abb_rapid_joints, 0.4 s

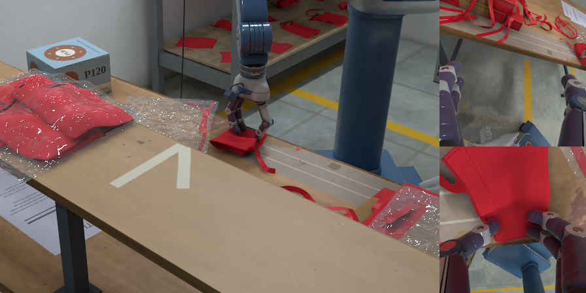R joints 135 44 92 -46 -43 139, 505 -463 777, -1 -1 -100, -73 -69 1, 35, tips 0 -26 145, 12 26 146, -12 26 146. L joints 135 -5 101 99 -45 -25, 641 37 911, 43 -70 -57, -66 -68 33, 126, tips 0 75 145, 12 -74 147, -12 -74 147. Torso joints 635. Camera 2009 -675 1598, -87 8 -49, 8 100 2
T_ROB_R: MoveAbsJ [134.5,44.0,92.2,-46.4,-42.5,139.5], vmax, fine, tool0;
T_ROB_R: g_MoveTo 35.3;
T_ROB_R: Set_thumb [0.0,-26.3,144.5];
T_ROB_R: Set_index [11.5,26.3,145.9];
T_ROB_R: Set_middle [-11.5,25.9,146.4];
T_ROB_L: MoveAbsJ [134.8,-5.0,101.0,99.0,-45.3,-25.1], vmax, fine, tool0;
T_ROB_L: g_MoveTo 126.1;
T_ROB_L: Set_thumb [0.0,75.1,145.4];
T_ROB_L: Set_index [11.5,-74.1,146.5];
T_ROB_L: Set_middle [-11.5,-74.1,146.5];
Set_torso [635.3];

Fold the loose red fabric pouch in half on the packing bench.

T_ROB_R: MoveAbsJ [134.6,45.7,92.6,-47.2,-41.6,139.3], vmax, fine, tool0;
T_ROB_R: g_MoveTo 47.8;
T_ROB_R: Set_thumb [0.0,-30.0,144.8];
T_ROB_R: Set_index [11.5,30.6,146.3];
T_ROB_R: Set_middle [-11.5,30.0,146.5];
T_ROB_L: MoveAbsJ [134.7,-5.2,100.7,99.0,-45.2,-24.8], vmax, fine, tool0;
